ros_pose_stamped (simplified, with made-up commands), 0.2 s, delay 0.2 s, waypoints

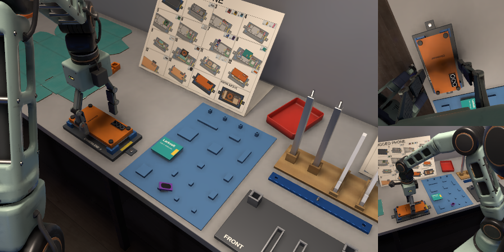R 468 168 60, 0 0 -100, 96 -29 0, 88. Base. Camera -87 -291 671, 68 25 -68, 36 -93 1
pose: {position: {x: 0.4680, y: 0.1682, z: 0.0602}, orientation: {x: -0.803, y: -0.597, z: 0.002, w: 0.001}}
gripper: {position: 0.0881}
base: {forward: 0.0000, left: 0.0000, turn_left: 0.000}

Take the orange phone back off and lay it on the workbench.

pose: {position: {x: 0.4682, y: 0.1684, z: 0.0506}, orientation: {x: -0.803, y: -0.596, z: -0.003, w: 0.001}}
base: {forward: 0.0002, left: -0.0004, turn_left: 0.000}
